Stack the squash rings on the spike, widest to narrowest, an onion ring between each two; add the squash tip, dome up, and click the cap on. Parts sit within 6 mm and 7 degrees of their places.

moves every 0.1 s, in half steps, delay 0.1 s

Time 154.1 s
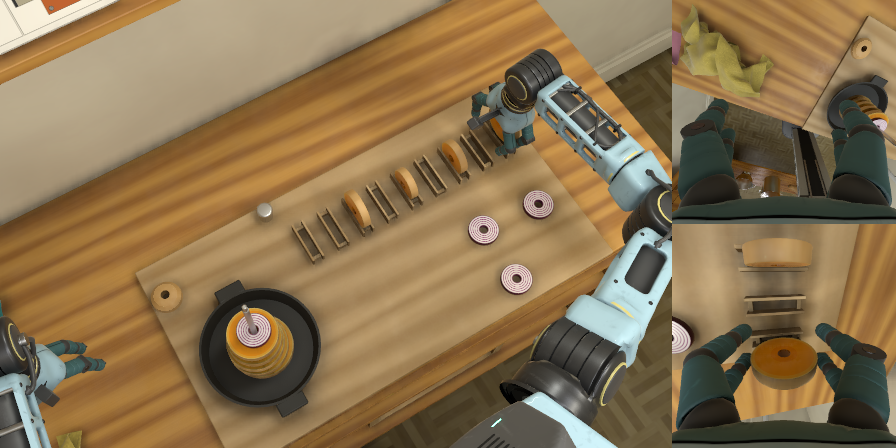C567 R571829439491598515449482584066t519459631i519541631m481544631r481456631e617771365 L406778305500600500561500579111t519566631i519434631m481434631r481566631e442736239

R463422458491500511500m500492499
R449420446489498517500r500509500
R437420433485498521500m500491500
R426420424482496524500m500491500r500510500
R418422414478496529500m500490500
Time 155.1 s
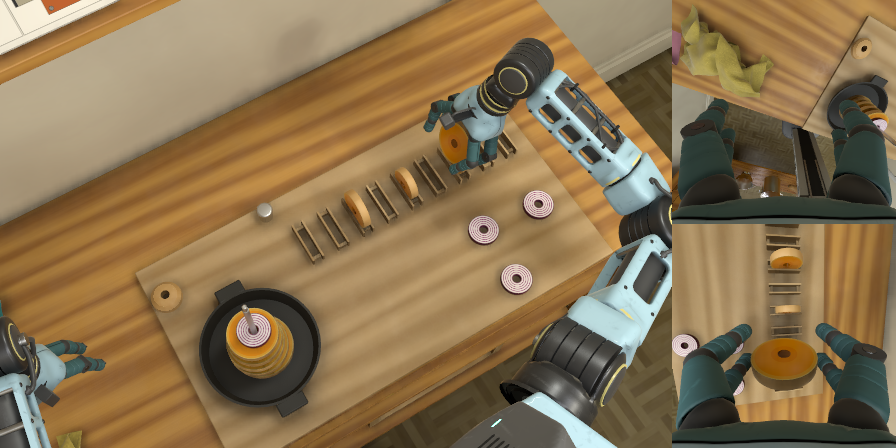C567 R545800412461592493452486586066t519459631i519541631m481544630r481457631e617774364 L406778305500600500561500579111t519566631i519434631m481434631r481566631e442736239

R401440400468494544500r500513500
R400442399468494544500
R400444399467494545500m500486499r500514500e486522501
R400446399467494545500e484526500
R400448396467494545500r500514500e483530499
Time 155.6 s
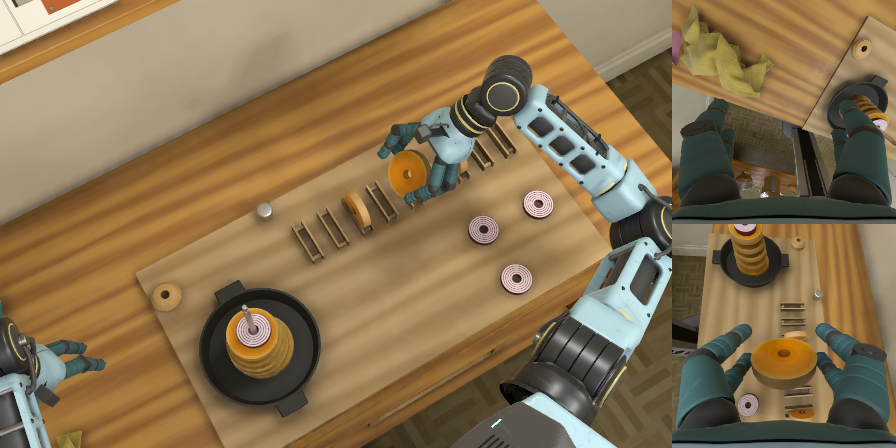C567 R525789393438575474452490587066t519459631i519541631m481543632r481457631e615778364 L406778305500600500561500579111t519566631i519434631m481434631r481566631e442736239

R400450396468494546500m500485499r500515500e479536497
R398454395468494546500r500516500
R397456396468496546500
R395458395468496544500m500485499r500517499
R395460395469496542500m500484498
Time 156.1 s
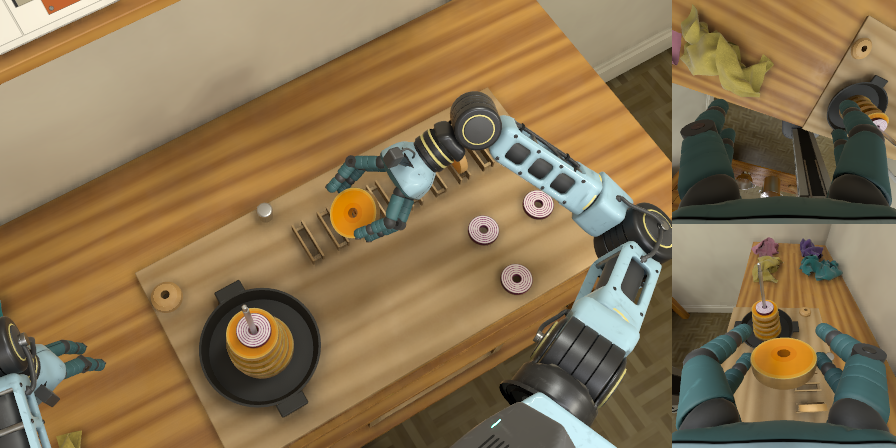C567 R504780373422547459451494587066t519459631i519541631m481543631r481457632e611784364 L406778305500600500561500579111t519566631i519434631m481434631r481566631e442736239

R395464395471496541500
R397470396473496538500r500518498
R400476399476496535500m500484498
R406482404478496531500m500483498
R412492412481498528500r500518498
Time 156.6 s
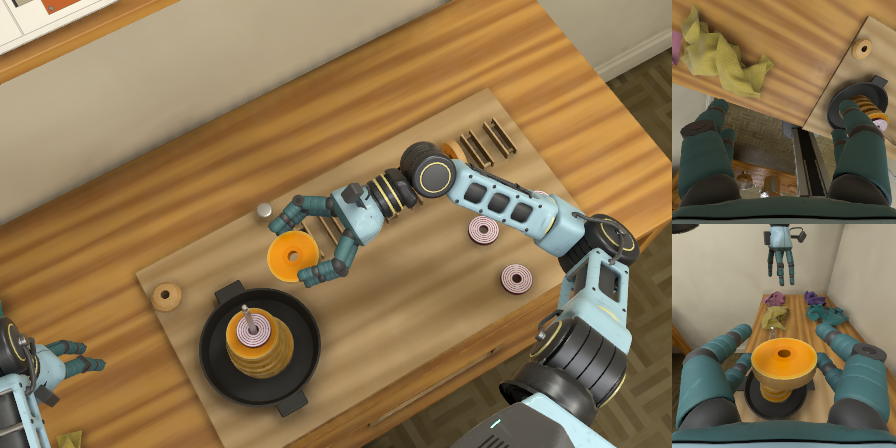C567 R484773354415519451450498586066t519459631i519541631m481543631r481457631e600794363 L406778305500600500561500579111t519566631i519434631m481434631r481566631e442736239

R423502421484498525500m500482499
R437512435486498520500r500519498
R452518448490498515500m500481499
R469514466
R484508479m500480499r500519498
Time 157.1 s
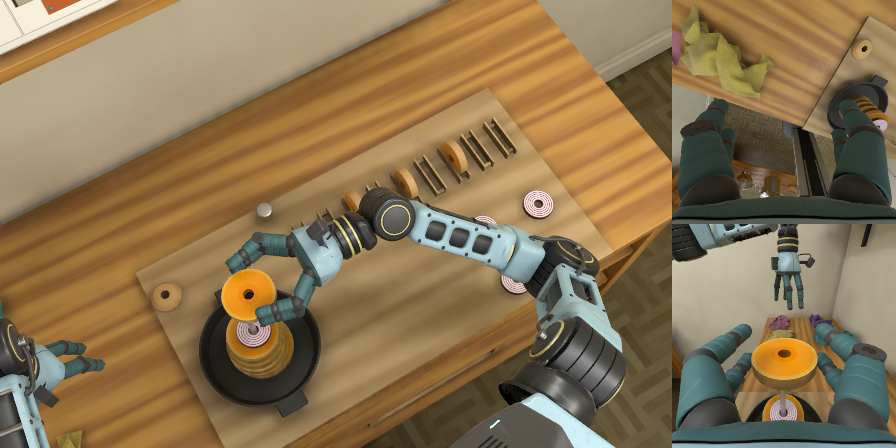C567 R471774341414502448448500586066t519459631i519541631m481543631r481458631e588804359 L406778305500600500561500579111t519566631i519434631m481434631r481566631e442736239

Rr500520498
Rm500479498
hold
Rr500520497
Rm500478498
Rr500521497
R502500501
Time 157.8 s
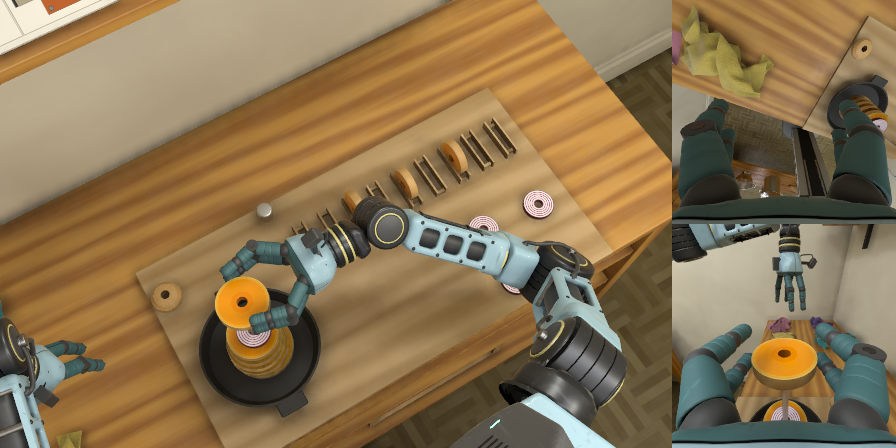C567 R469775339414501448448500586066t519459631i519541631m481543631r481458631e586806357 L406778305500600500561500579111t519566631i519434631m481434631r481566631e442736239

Rm500477498
hold
Rm500476498
Rr500522498
Rm500476497
hold
Rm500476497
R503502500r500523497
R503508500m500475497r500524497
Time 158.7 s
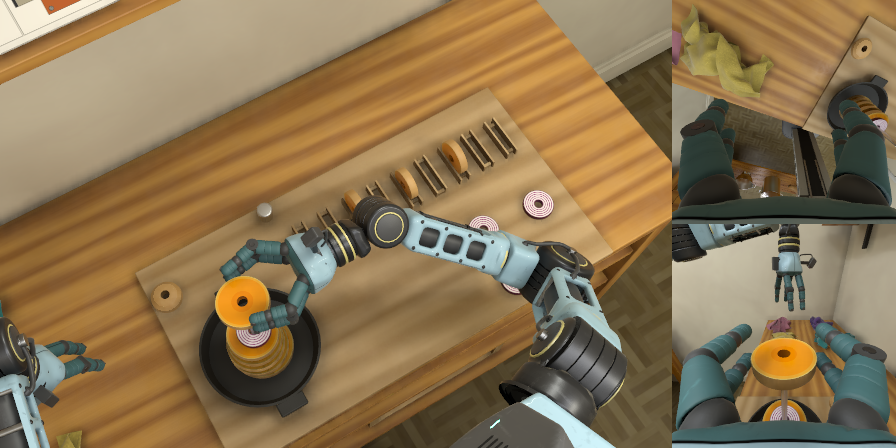C567 R469775339414500448448500586066t519459631i519541631m481542631r481457631e586806357 L406778305500600500561500579111t519566631i519434631m481434631r481566631e442736239

R503516500499502502500
R503524497
R503534497
R503544497500500500500m500475496r500525497
R501560498m500474496
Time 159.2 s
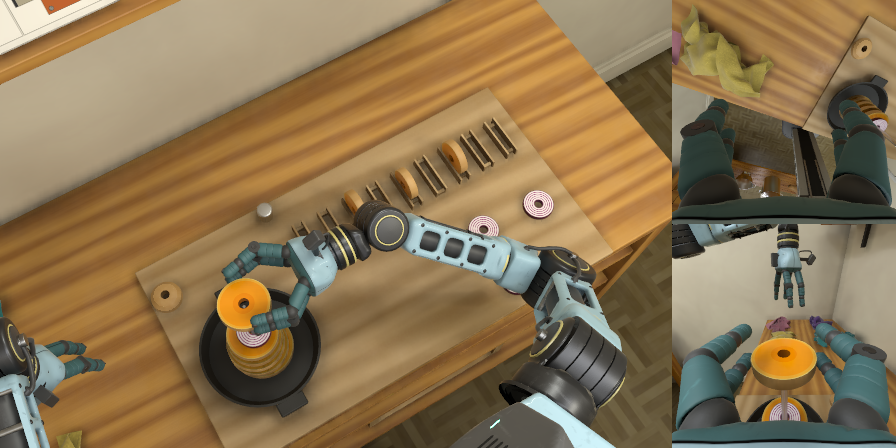C567 R469779339414500449449500586066t519459631i519541631m481542631r481457631e587807355 L406778305500600500561500579111t519566631i519434631m481434631r481566631e442736239

R501578498
R501596498r500526497
R503606497
R503606497m500474496
R503594497r500527497
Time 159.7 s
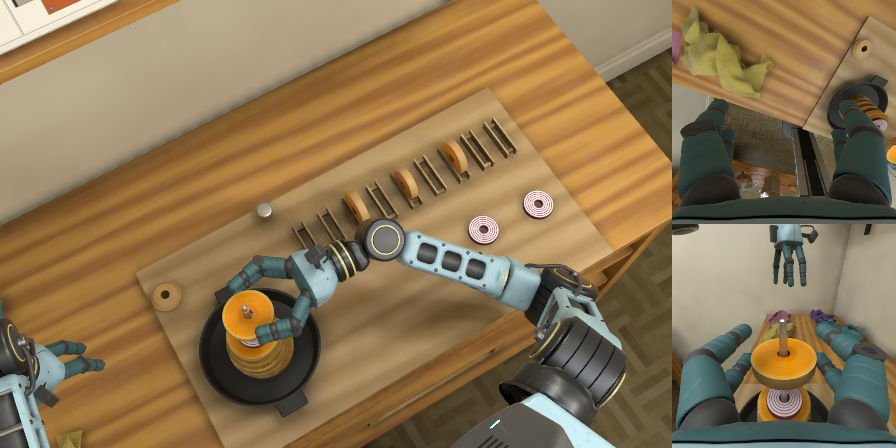C567 R469794340414500449449500586066t519459631i519541631m481542631r481457631e589812348 L406778305500600500561500579111t519566631i519434631m481434631r481566631e442736239

R503574497
R501550498m500473496
R501530498
Rr500528496
hold
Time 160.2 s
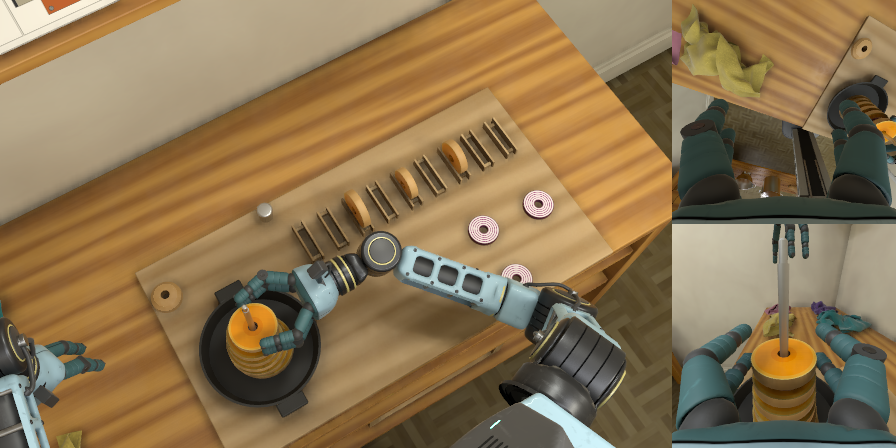C567 R469808340414500449449500586066t519459631i519541631m481542631r481457631e589816342 L406778305500600500561500579111t519566631i519434631m481434631r481566631e442736239

hold
Rm500472495
Rr500529496
hold
Rt500488500i500512500m500484500r500517500
R501500498t500483500i500517500m500492503r500510503
Rm500495503r500507503
R501498498m500497503r500504503
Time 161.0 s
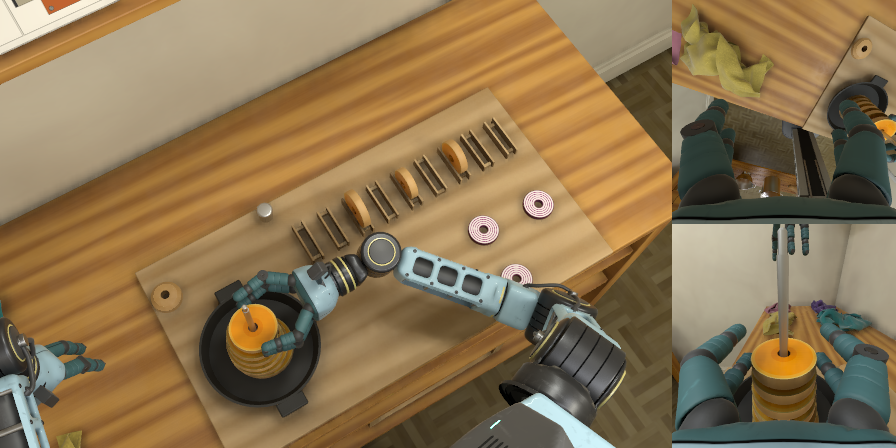C567 R469809340414500449449500586084t519449631i519549632m481543632r481457632e589816342 L406778305500600500561500579111t519566631i519434631m481434631r481566631e442736239

Rm500499502r500501502
R501498498m500501501r500498501
Rm500503500r500496500
Rm500505499r500494499
R507498501m500509498r500491498
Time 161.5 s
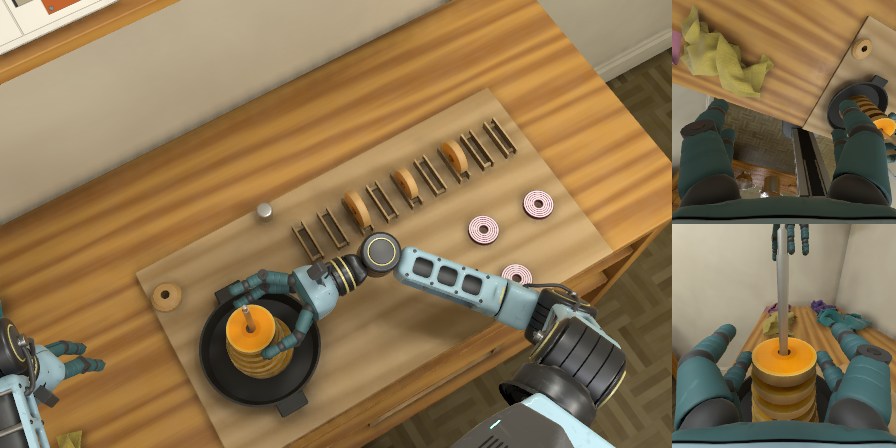C567 R469809340414500449449500586099t519442631i519557631m481546634r481454635e589816342 L406778305500600500561500579111t519566631i519434631m481434631r481566631e442736239

R515496505m500510497r500490497
R526492512r500492497
R538488520m500505498e529488512
R553482530r500497499
R570476538
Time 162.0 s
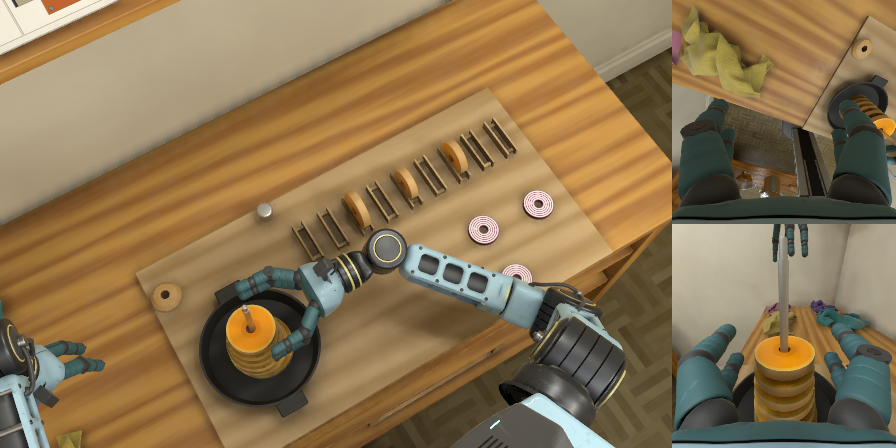C567 R472808341414500449449500586100t519442631i519558631m481557632r481443632e591815342 L406778305500600500561500579111t519566631i519434631m481434631r481566631e442736239

R586476544501500498500m500501500
R600480546501504496500
R613490544501508493500
R622498541502514488500
R631508538502518486500
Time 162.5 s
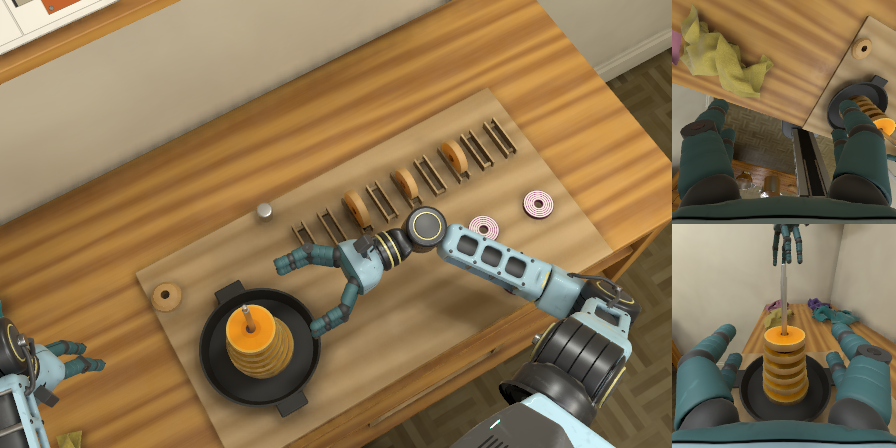C567 R489805350413502451451501587100t519442631i519558631m481558631r481442631e605810343 L406778305500600500561500579111t519566631i519434631m481434631r481566631e442736239

R636516538503522481500
R642524534504524480500
R643530533504526477500
R646536530505530475500
R644538528505532473500e558458389
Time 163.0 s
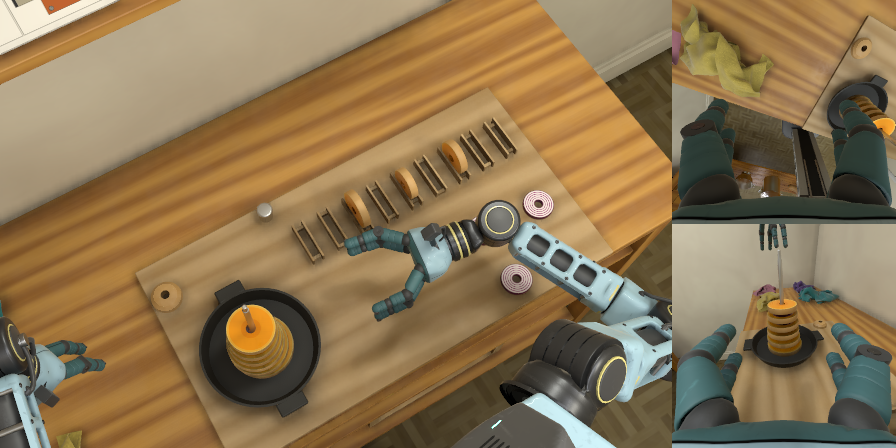C567 R515808358407514465465504594100t519442631i519558631m481558631r481442631e626801329 L406778305500600500561500579111t519566631i519434631m481434631r481566631e442736239

R644542526505532473500e530478376
R645544524505532470500e503500371
R644548523505534470500e477518373
R642550521503534471500e458530386
R636550519503532471500e454528406
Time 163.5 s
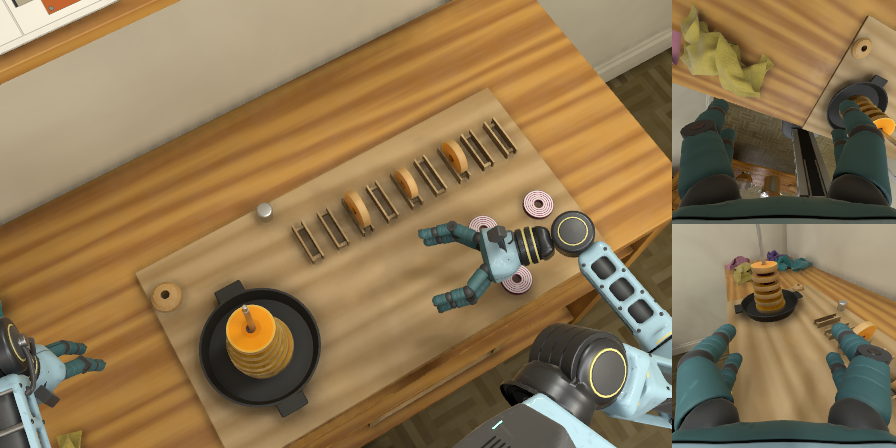C567 R543816365406531486487504599100t519442631i519558631m481558631r481442631e631797305 L406778305500600500561500579111t519566631i519434631m481434631r481566631e442736239

R629548518504530474500e453526426
R619546515502528476500e466514445
R607542513503524479500e475508458
R593536511503522481500e476510469
R576530507500518484500e478512479
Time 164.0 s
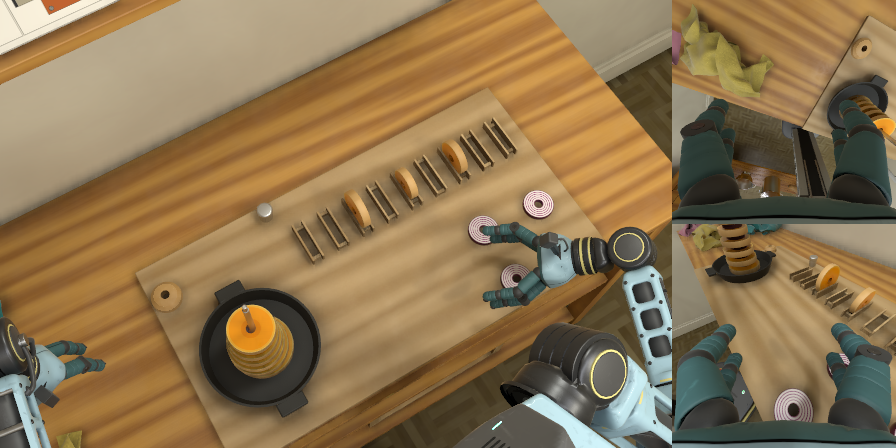C567 R567826370412547506507502600100t519442631i519558631m481558631r481442631e624801290 L406778305500600500561500579111t519566631i519434631m481434631r481566631e442736239

R554522504502514488500
R533514502
hold
hold
R503500500498500499500
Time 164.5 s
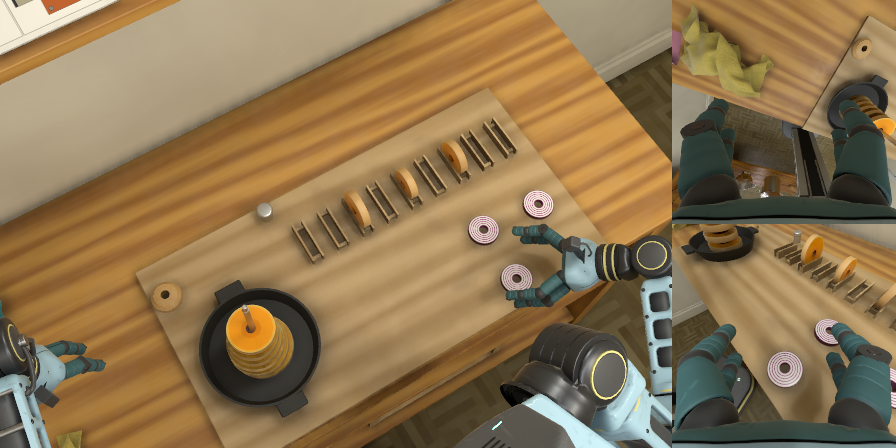C567 R577830371416553514516500599100t519442631i519558631m481558631r481442631e621802287 L406778305500600500561500579111t519566631i519434631m481434631r481566631e442736239

R501500498
hold
hold
hold
R500508497t500506500i500495500m500494500r500506500
R500520497t500512500i500489500m500488500r500512500
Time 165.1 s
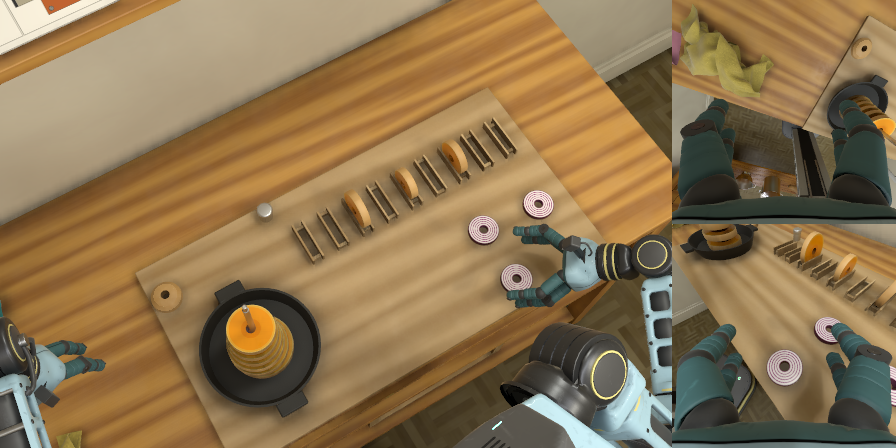C567 R578830371416553513516500599100t519442631i519558631m481558631r481442631e621802287 L406778305500600500561500579111t519566631i519434631m481434631r481566631e442736239

R498536499t500512500i500489500m500488500
R500546500502500501500t500505500i500490500m500489500r500510500
R500548500t500505500i500496500m500496500r500504500
R501542498i500496500m500496500r500504500
R501530498t500505500i500495500m500494500r500505500
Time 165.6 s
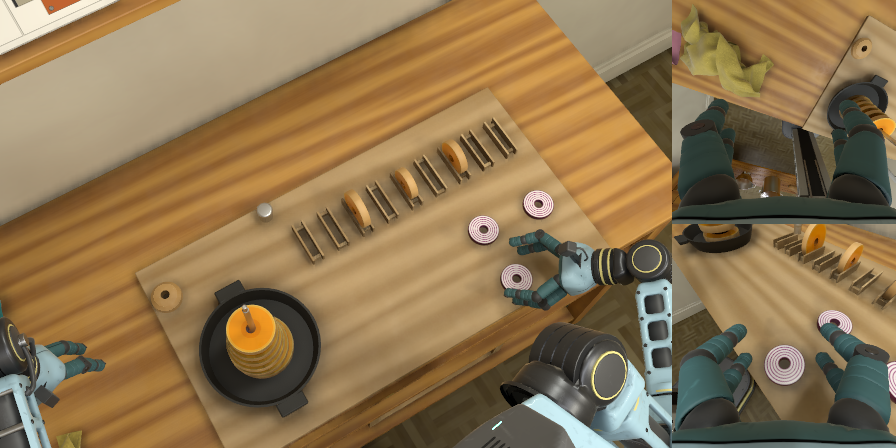C567 R577837371416553513516500599076t519454631i519546631m481545631r481454631e620804288 L406778305500600500561500579111t519566631i519434631m481434631r481566631e442736239

R501520498t500501500i500498500m500498500r500502500
hold
hold
hold
hold
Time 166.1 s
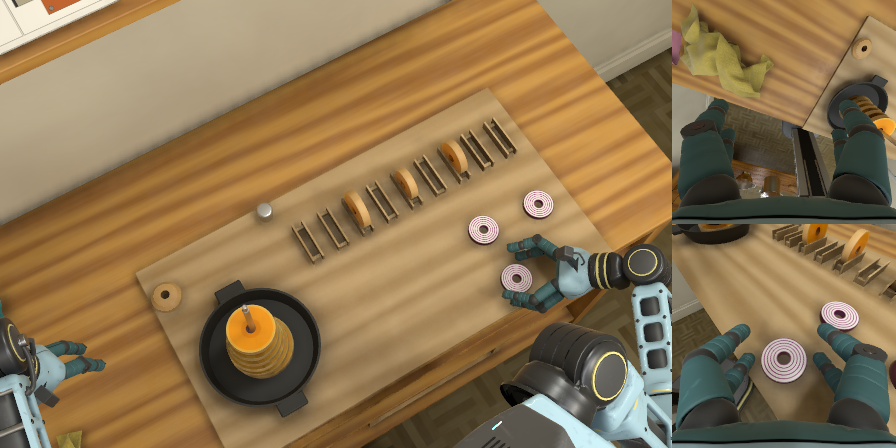C567 R577841371416553514516500599070t519457631i519543631m481542631r481457631e619805288 L406778305500600500561500579111t519566631i519434631m481434631r481566631e442736239

Rt500506500i500495500m500494500r500505500
R501502498t500512500i500489500m500488500r500511500
R501500498t500512500i500489500r500511500
Rt500505500i500495500m500495500r500510500
Rt500503500i500495500m500495500r500505500
R501502498i500497499m500497499r500502499
Rt500507499i500490498m500489498r500509498
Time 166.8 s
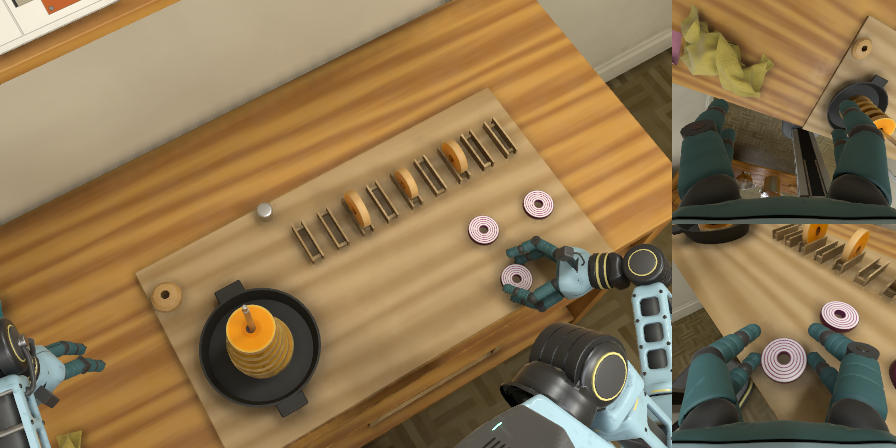C567 R577841371416553514516500599048t519469631i519532632m481535631r481465632e619805288 L406778305500600500561500579111t519566631i519434631m481434631r481566631e442736239

R501498498t500512497i500483496m500481496r500518496
R501492498t500513497i500480495m500476495r500524495
R501482498t500495501i500505501m500497500r500505500
R501464498m500497500r500505500
R497448497r500505500
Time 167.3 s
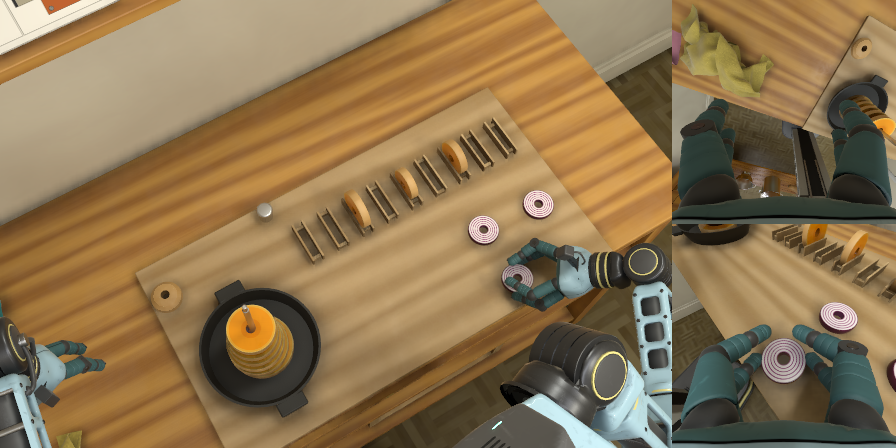C567 R577840371416553514516500599027t519476630i519520629m481533631r481466631e619805288 L406778305500600500561500579111t519566631i519434631m481434631r481566631e442736239

R483436499500494500500m500495500r500507500
R462432502500490500500m500494500
R439430503500484500500r500508500
R420430505500478500500m500492499
R401430505500472503500r500509499
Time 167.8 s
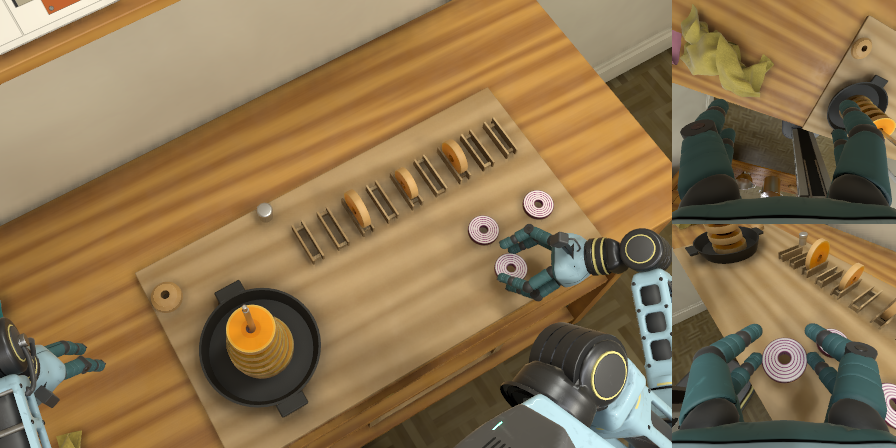C567 R571827372416553509510500599044t519470631i519529631m481534632r481467632e622803290 L406778305500600500561500579111t519566631i519434631m481434631r481566631e442736239

R388428505500468503500m500491499
R378428501500466503500m500490498
R374426497502466501500m500489498r500510498
R370424492502466501500
R370424486500466500500m500488498r500511498
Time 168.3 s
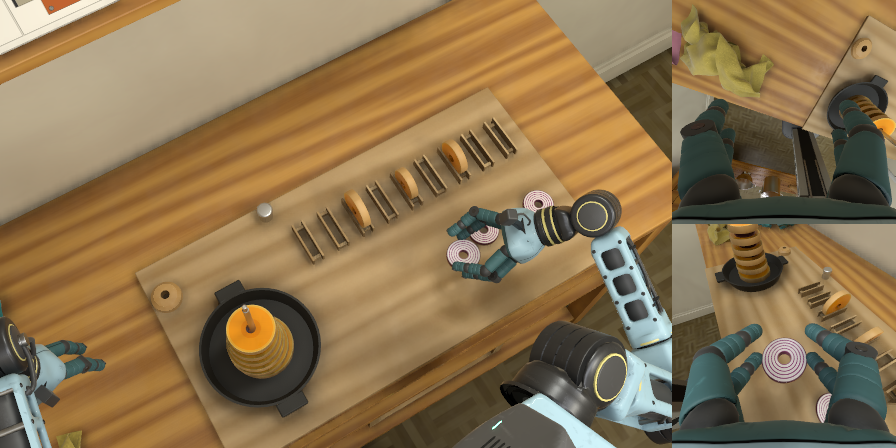C567 R548814372416553490489500599044t519470631i519530631m481533631r481467632e625805307 L406778305500600500561500579111t519566631i519434631m481434631r481566631e442736239

R371424479500466500500
R372422472502468501500m500487498r500512498
R372422465502472501500
R376422457502474501500m500486497r500513497
R377422450500476503500
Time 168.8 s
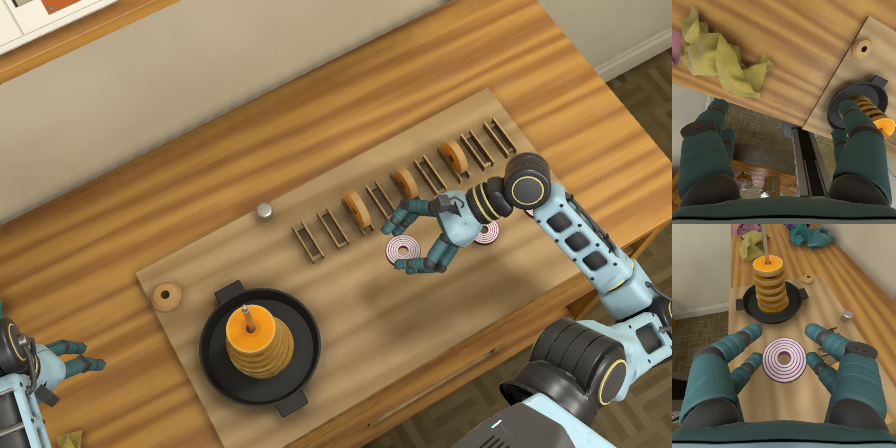C567 R523799367420553472467500594044t519470631i519530631m481533631r481467632e620803335 L406778305500600500561500579111t519566631i519434631m481434631r481566631e442736239

R379422444500480503500m500486497r500514497
R382422441500482503500m500485497
R384424438500486503500r500515497
R386426437500488503500m500485497e403438596
R384430435500490503500m500484497e380462576
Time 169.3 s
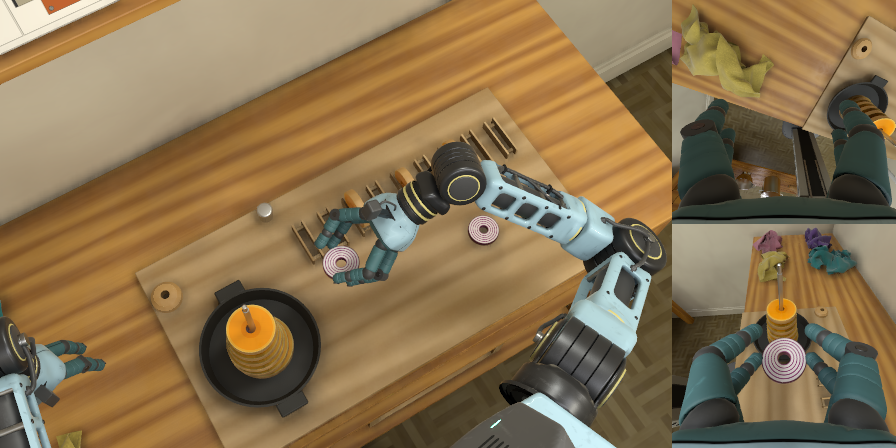C567 R499785356425554461454500589044t519470631i519530631m481532631r481467631e608792361 L406778305500600500561500579111t519566631i519434631m481434631r481566631e442736239

R384434435500492503500r500516497e360486556
R386442434500494503500m500483497
R393456435500494503500m500483496r500517496
R403470441
R419490450m500482496r500518496
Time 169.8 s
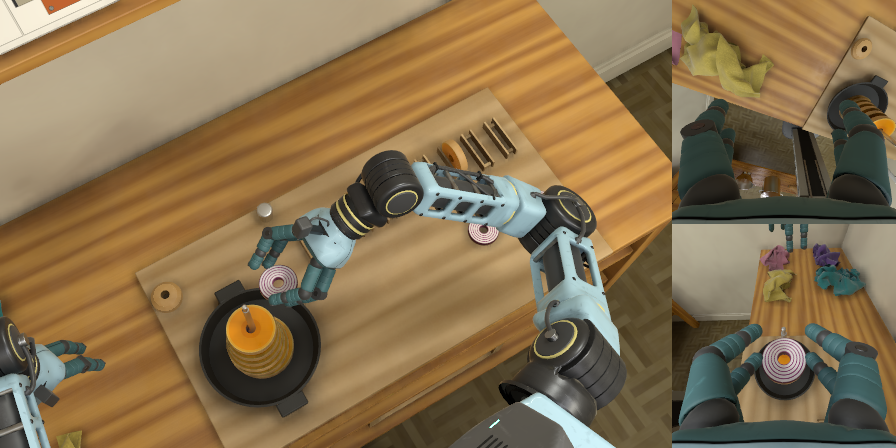C567 R477774344427554457450500586044t519470631i519530631m481532631r481468631e583787372 L406778305500600500561500579111t519566631i519434631m481434631r481566631e442736239

R439504461
R462510473r500518496
R480506486m500481496r500519496
hold
hold
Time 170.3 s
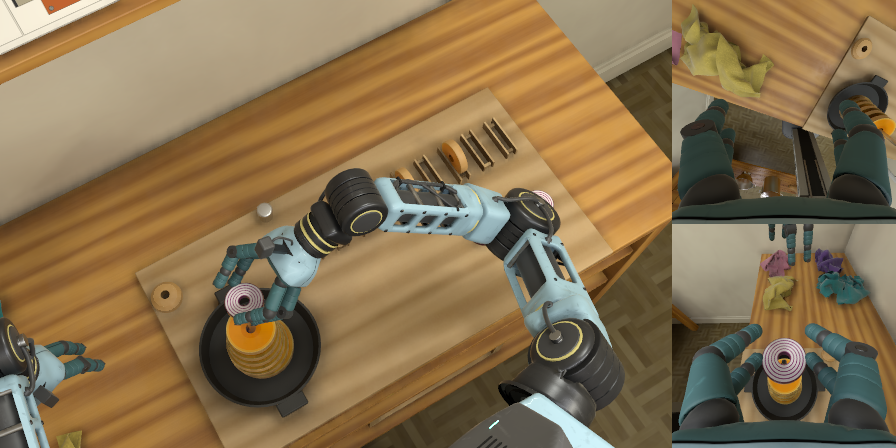C567 R467774338427553457449500586044t519470631i519530631m481532631r481468631e570788371 L406778305500600500561500579111t519566631i519434631m481434631r481566631e442736239

Rm500480495r500520496
hold
R501500498500498500500m500479495
R501506498r500521495
R501512498498498499500
R501520498m500478495
R501528498
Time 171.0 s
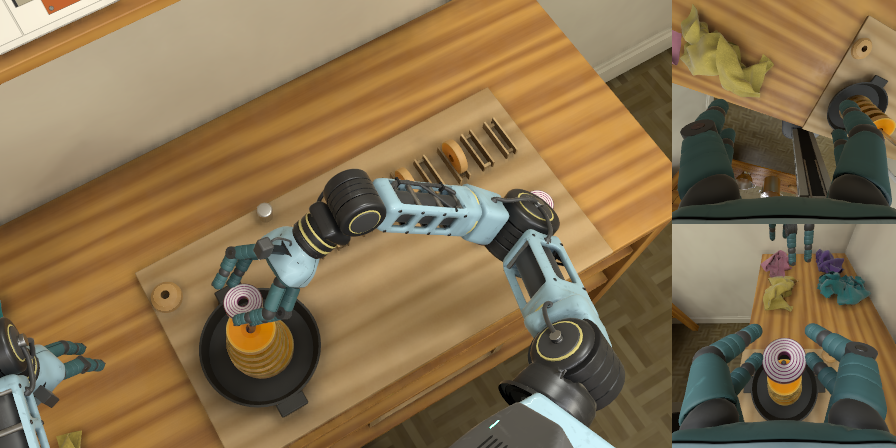C567 R467775338427553456448500586044t519470631i519530631m481532631r481468631e570789371 L406778305500600500561500579111t519566631i519434631m481434631r481566631e442736239

R501538498r500522495
R501550498m500477494
R501564498
R501578498r500523494
R501590498
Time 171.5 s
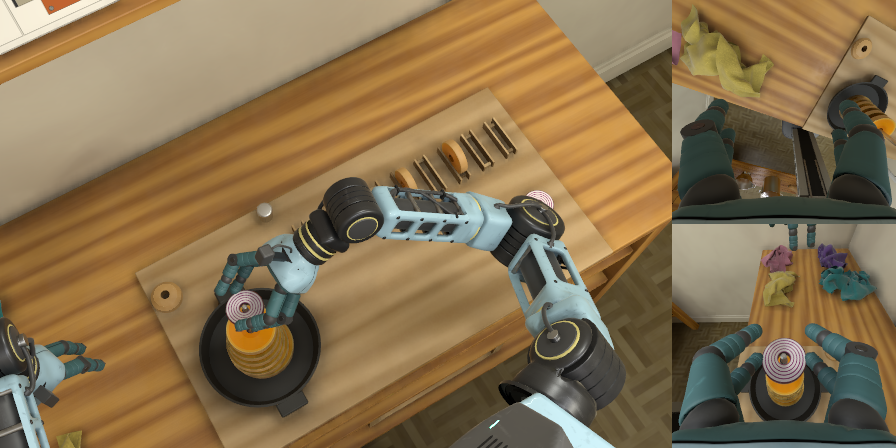C567 R467783338428553456448501585044t519470631i519530631m481532631r481468631e573792369 L406778305500600500561500579111t519566631i519434631m481434631r481566631e442736239

R503596497m500476494
R503588497r500524494
R503574497
R501552498
R501534498m500475493r500525494
